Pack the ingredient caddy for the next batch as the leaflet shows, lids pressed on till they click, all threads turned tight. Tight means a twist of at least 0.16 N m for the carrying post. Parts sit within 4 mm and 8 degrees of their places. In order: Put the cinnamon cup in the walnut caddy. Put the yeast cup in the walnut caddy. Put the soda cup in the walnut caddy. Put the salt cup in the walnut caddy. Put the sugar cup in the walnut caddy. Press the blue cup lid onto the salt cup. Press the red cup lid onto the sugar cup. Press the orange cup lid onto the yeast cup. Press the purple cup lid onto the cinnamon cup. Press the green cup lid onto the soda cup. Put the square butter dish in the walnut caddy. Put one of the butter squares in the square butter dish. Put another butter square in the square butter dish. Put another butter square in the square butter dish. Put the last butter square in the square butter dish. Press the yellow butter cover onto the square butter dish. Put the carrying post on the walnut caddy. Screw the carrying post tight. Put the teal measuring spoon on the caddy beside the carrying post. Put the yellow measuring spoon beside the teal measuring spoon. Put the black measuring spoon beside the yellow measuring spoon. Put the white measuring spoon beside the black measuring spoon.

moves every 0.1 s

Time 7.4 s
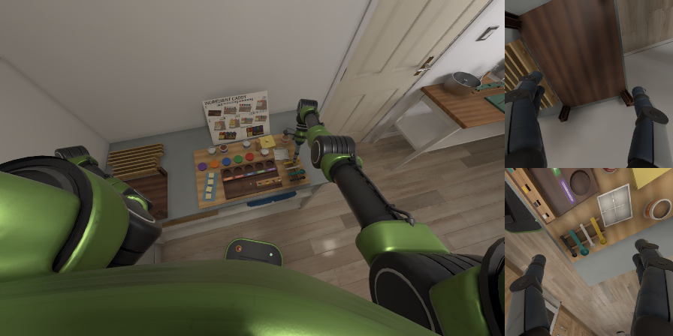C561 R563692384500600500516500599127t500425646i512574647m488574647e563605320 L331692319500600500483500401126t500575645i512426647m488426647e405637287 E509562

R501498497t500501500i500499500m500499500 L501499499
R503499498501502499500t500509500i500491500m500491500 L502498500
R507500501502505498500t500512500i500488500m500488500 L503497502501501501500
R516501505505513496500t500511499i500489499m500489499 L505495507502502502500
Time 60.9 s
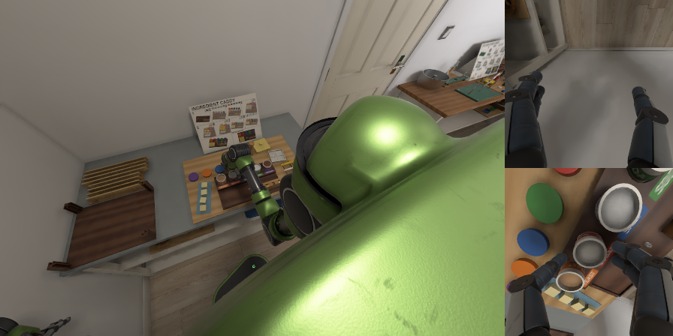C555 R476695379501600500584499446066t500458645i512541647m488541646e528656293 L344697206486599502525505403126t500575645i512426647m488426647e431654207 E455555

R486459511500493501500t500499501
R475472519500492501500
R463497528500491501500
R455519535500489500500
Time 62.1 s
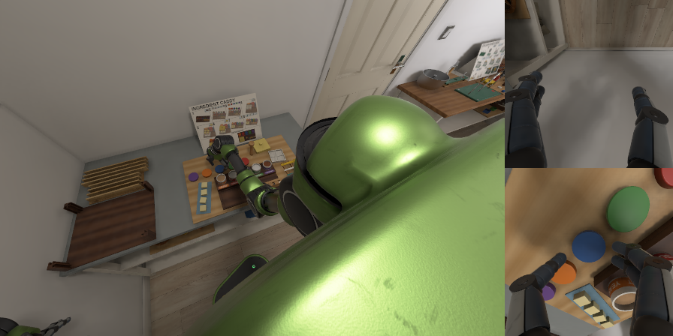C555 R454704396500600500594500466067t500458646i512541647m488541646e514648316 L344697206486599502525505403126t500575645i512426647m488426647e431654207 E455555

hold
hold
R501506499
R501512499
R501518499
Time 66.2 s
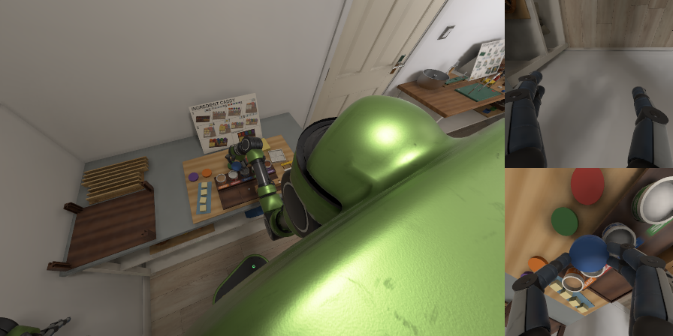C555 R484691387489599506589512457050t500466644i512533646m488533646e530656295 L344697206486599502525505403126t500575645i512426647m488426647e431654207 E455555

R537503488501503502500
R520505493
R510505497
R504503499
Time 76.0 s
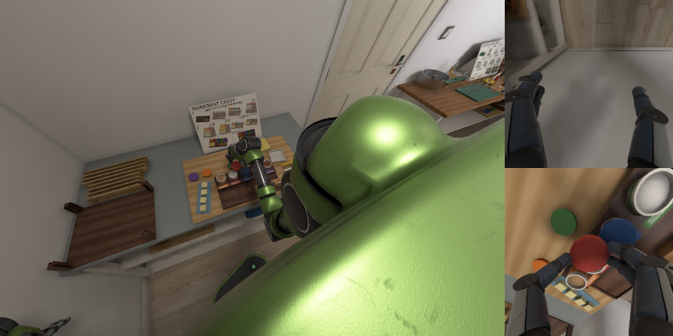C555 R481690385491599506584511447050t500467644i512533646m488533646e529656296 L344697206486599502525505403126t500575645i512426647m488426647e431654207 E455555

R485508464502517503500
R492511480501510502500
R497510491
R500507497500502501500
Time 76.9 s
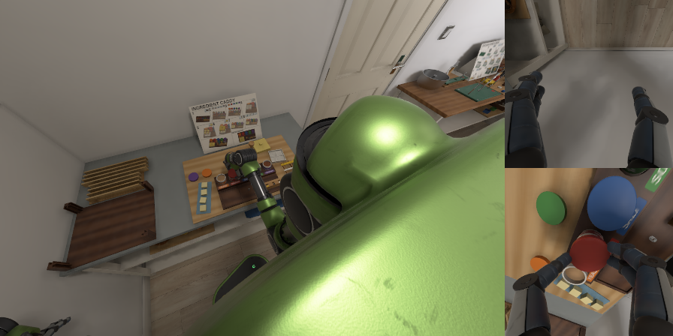C555 R478694378489599509577514437050t500467644i512533646m488533646e533657285 L344697206486599502525505403126t500575645i512426647m488426647e431654207 E455555

R501501500499500501500
R501503501498499501500
R500505501
R500505501
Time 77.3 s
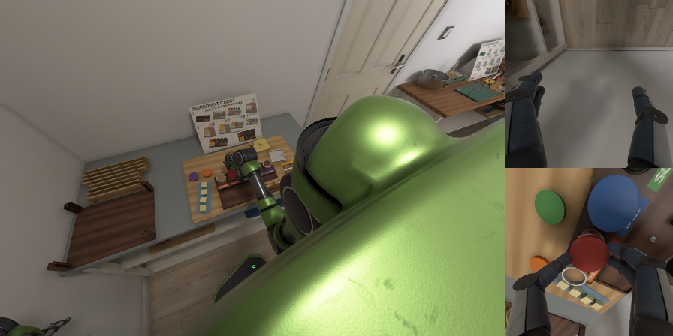C555 R477695378489599507577513437050t500467644i512533646m488533646e532657286 L344697206486599502525505403126t500575645i512426647m488426647e431654207 E455555

R499505502498500498500
R498503502497500497500
R497503502496500495500
R497502502495500494500
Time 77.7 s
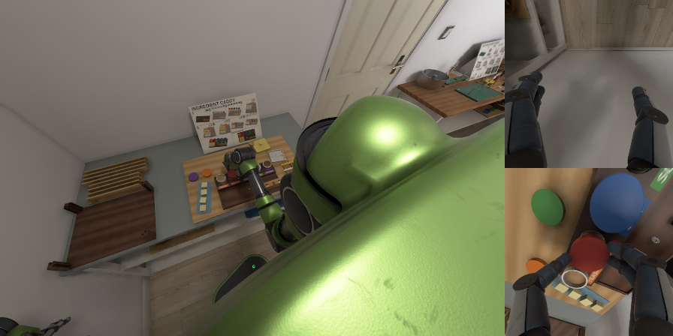C555 R477696379492600504577508437050t500467644i512533646m488533646e531657288 L344697206486599502525505403126t500575645i512426647m488426647e431654207 E455555

R499503501495500493500
R500503501495500493500
R501504500
R501504499
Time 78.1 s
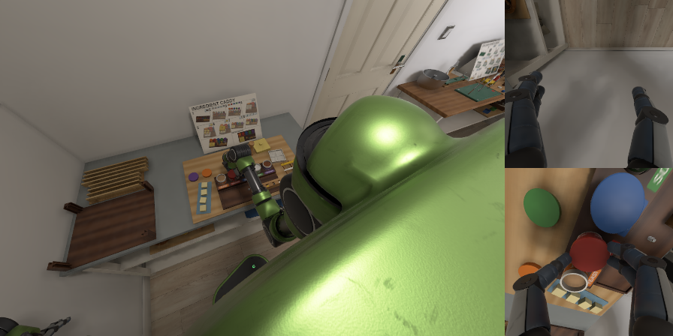C555 R476697379499600499578500437050t500467644i512533646m488533646e529657292 L344697206486599502525505403126t500575645i512426647m488426647e431654207 E455555

R501503499499500499500
hold
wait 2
R501505499
R501507499
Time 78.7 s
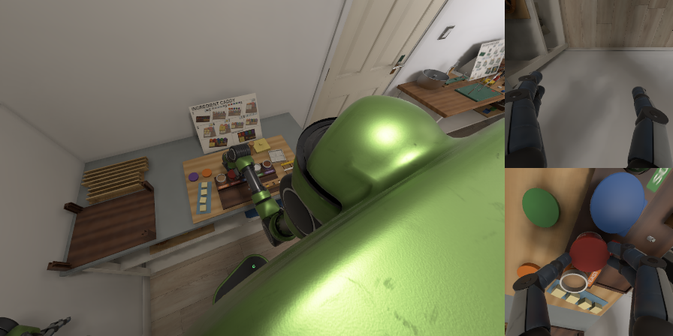C555 R476698379500600498578499437050t500467644i512533646m488533646e528656293 L344697206486599502525505403126t500575645i512426647m488426647e431654207 E455555

R502509499t500530490
R502510499
hold
hold
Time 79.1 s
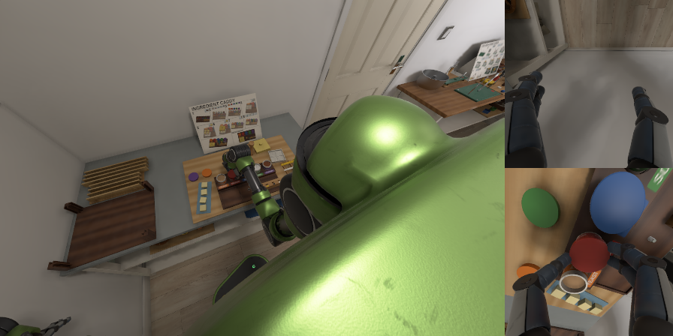C555 R476698380499600498578499437050t500466644i512533646m488533646e528656294 L344697207486599502525506403126t500575645i512426647m488426647e431654208 E455555

R501505499t500532489i500474493m500474493
R501502499
R501501499
hold
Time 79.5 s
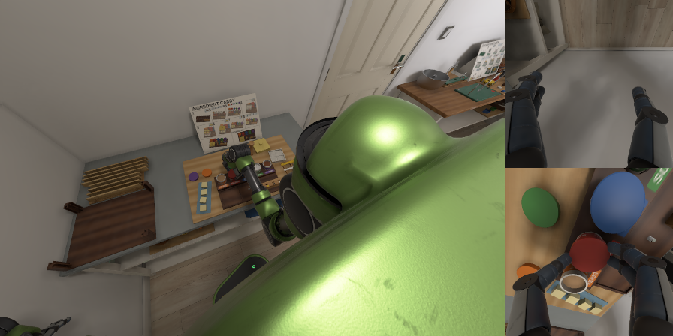C555 R476698380500600498578499437050t500467644i512533646m488533646e528656293 L344697207486599502525505403126t500575645i512426647m488426647e431654207 E455555

R502501499
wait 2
R501501499t500524493i500480496m500480496
R501500499t500508498i500493499m500493499
Rt500499500i500501500m500501500
Rt500498500i500502500m500502500
R501499500t500498500i500503500m500503500
R501498500t500497500i500504500m500504500
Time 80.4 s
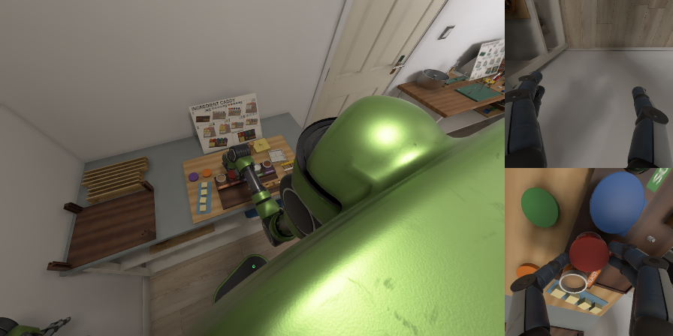C555 R477698379500600498578499437057t500463644i512536646m488536646e529656293 L344697206486599502525505403126t500575645i512426647m488426647e431654207 E455555

R501493500t500494501i500506500m500506500
R500486500
R496476501500497500500i500503500
R488469502500494500500
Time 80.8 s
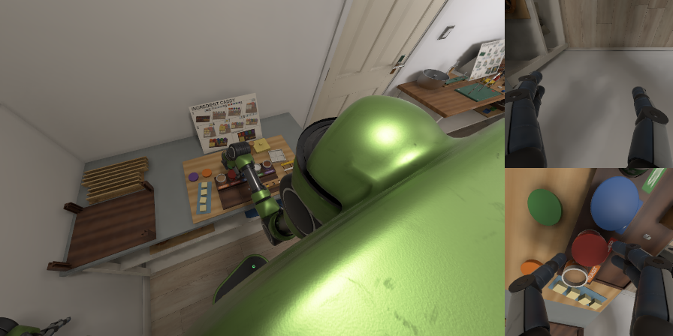C555 R476693380500600498578499438067t500458645i512541646m488541646e528656294 L344697206486599502525505403126t500575645i512426647m488426647e431654207 E455555

R472472506501490500500
R455482511501487500500
R442496514501484500500
R434507516501483500500
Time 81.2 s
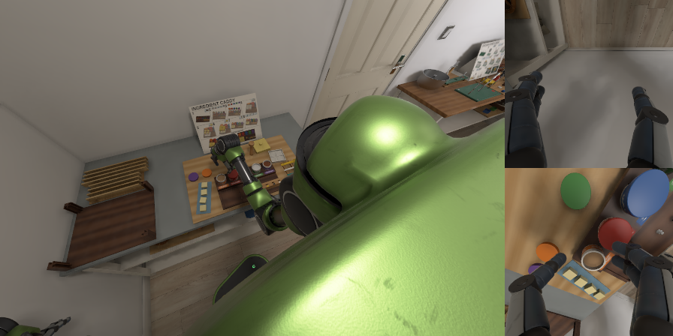C555 R462688383500600499587499450067t500458645i512541646m488541646e522654302 L344697206486599502525505403126t500575645i512426647m488426647e431654207 E455555

R431516516501482501500
R433522516501483501500
R442530514501483501500
R455535511501485501500
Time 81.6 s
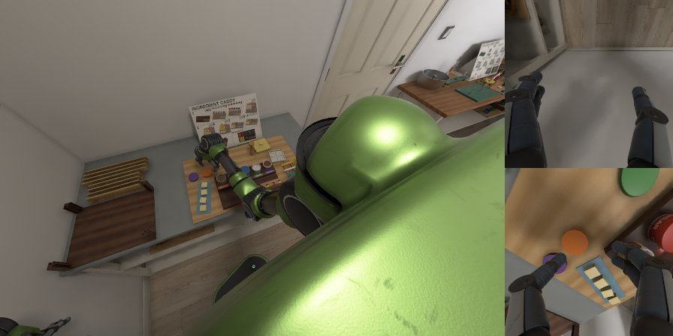C555 R441695388501600499595499468067t500457645i512541646m488541646e511648313 L344697206486599502525505403126t500575645i512426647m488426647e432654207 E455555

R472534507501489501500
R486527503501493501500
R495517501
hold
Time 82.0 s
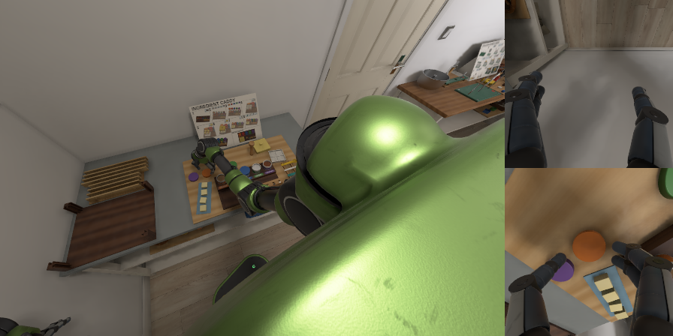C555 R435704389501600500597499476067t500457645i512541646m488541646e506645317 L344697206486599502525505403126t500575645i512426647m488426647e432654207 E455555

hold
R501500500
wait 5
R501499500
hold
hold
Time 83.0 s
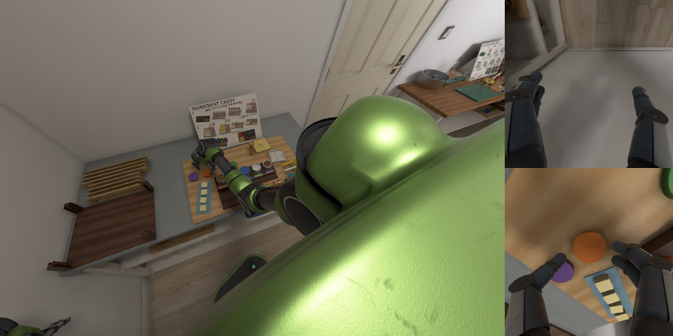C555 R435704390500600500597500476067t500457645i512541646m488541646e506645317 L344697206486599502525505403126t500575645i512426647m488426647e432654207 E455555

R502505500
R502511500
R502517500
R501518500
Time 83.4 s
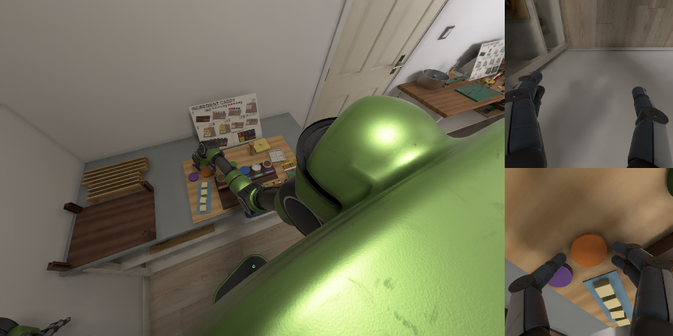C555 R435708390500600500597500476067t500457645i512541646m488541646e506645317 L344697206486599502525505403126t500575645i512426647m488426647e432654207 E455555

R501513500
hold
R501502499
hold
hold
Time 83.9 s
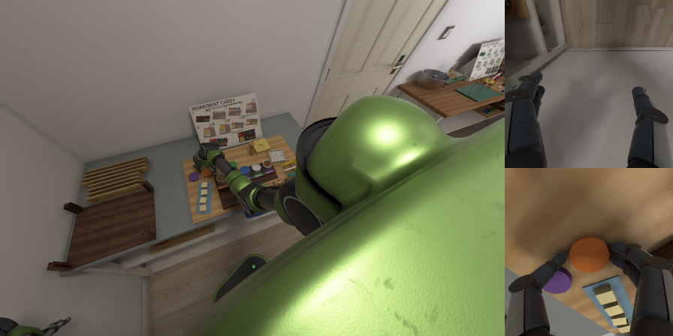C555 R435711390500600500597500476067t500457645i512541646m488541646e506645317 L344697206486599502525505403126t500575645i512426647m488426647e432654207 E455555

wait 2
Rt500505500i500495500m500495500
hold
Rt500505500i500495500m500495500
Rt500505500i500495500m500495500
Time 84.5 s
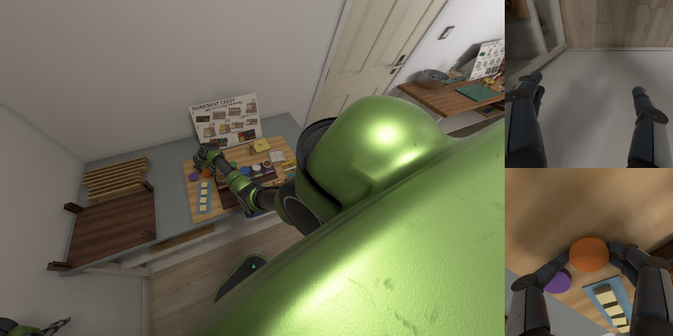C555 R435711390500600500597500476058t500462645i512537646m488537646e506645317 L344697206486599502525505403126t500575645i512426647m488426647e432654207 E455555

Rt500505500i500495500m500495500
Rt500505500i500495500m500495500
Rt500505500
Rt500518496i500487498m500487498
Rt500529490i500478494m500478494
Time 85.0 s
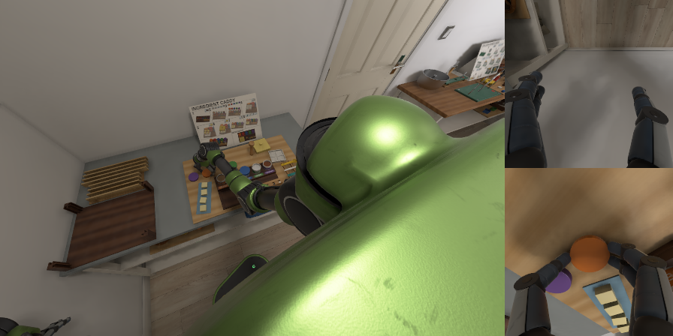C555 R435711390500600500597500476052t500466645i512534647m488535647e506645317 L344697206486599502525505403126t500575645i512426647m488426647e432654207 E455555

Rt500532488i500475493m500474493
R501497500t500532488i500473492m500472492
R501491500500500501500t500531489
R503479498500503502500
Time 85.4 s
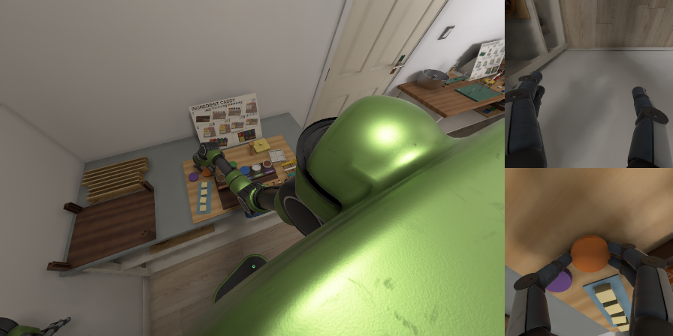C555 R435709390500600500597500476050t500468644i512534646m488535646e506645317 L344697206486599502525505403126t500575645i512426647m488426647e432654207 E455555

R506465496501507503500
R514456491501510504500
R526455483502513505500
R537463475502514506500
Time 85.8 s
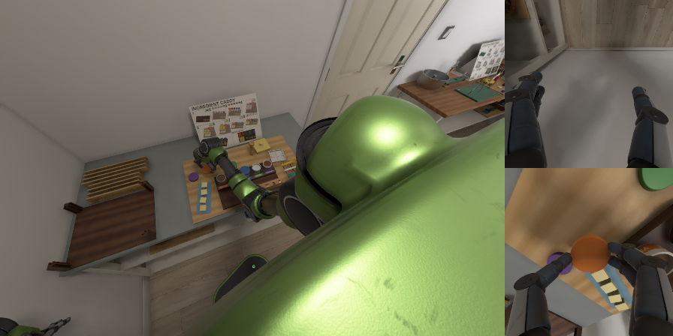C555 R440696387495600502593505465050t500468644i512534646m488535646e511648312 L344697206486599502525505403126t500575645i512426647m488426647e432654207 E455555

R546474469502515505500
R550485467502515505500
R550493467502514504500
R543498472502511504500
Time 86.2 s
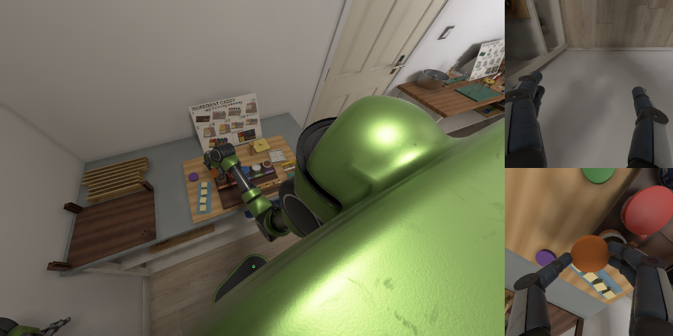C555 R455691377490599506586512450050t500468644i512534646m488535646e523655297 L344697206486599502525505403126t500575645i512426647m488426647e431654207 E455555

R531502479502508503500
R519504488
R509504494
R504504498500501500500
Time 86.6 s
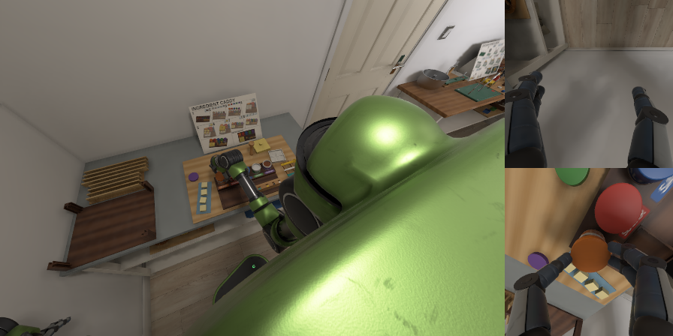C555 R461692373488599508583514446050t500468644i512534646m488535646e529657288 L344697206486599502525505403126t500575645i512426647m488426647e431654207 E455555

hold
R501502499
hold
hold
hold
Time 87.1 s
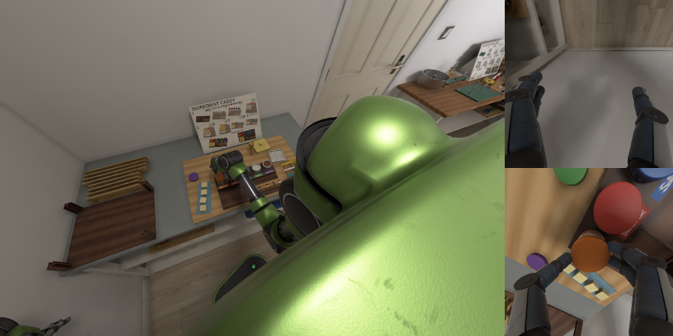C555 R461693373488599508583514446050t500468644i512534646m488535646e530657288 L344697206486599502525505403126t500575645i512426647m488426647e431654207 E455555

R501502500499500499500
R501505501498500498500
R501506501
R500506501
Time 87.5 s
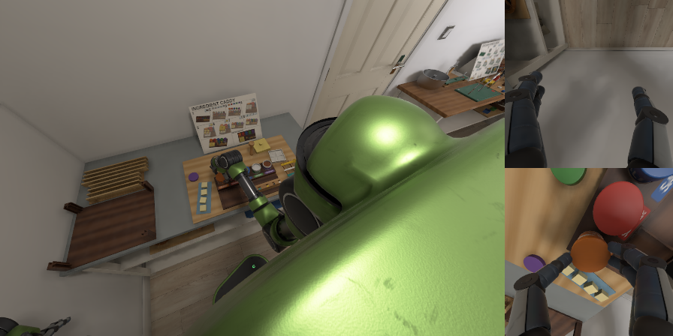C555 R461695373490599506583512446050t500468644i512534646m488535646e529657289 L344697206486599502525505403126t500575645i512426647m488426647e431654207 E455555

R499505501499500498500
R497503502498500497500
R497503502497500495500
R497502502496500494500
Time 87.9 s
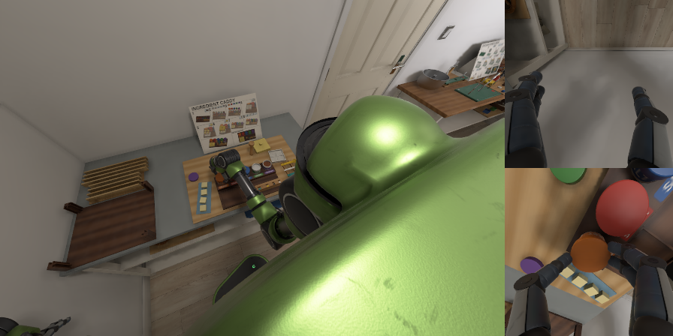C555 R460696373494600504583508445050t500468644i512534646m488535646e528657291 L344697206486599502525505403126t500575645i512426647m488426647e431654207 E455555

R499503501495500493500
R500503501495500493500
R501504500496500494500
R501504499
